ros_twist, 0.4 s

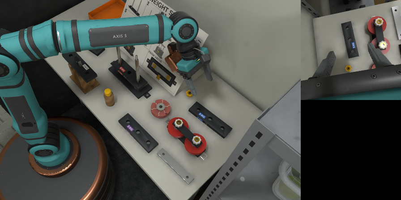R 380 -603 198, -18 -49 -86, -94 34 0, 76. Camera -195 -677 1001, 47 22 -85, 43 -91 0

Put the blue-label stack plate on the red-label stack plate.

twist: {linear: {x: -0.017, y: -0.126, z: -0.182}, angular: {x: 0.14, y: -0.05, z: 0.06}}
gripper: {position: 0.076}
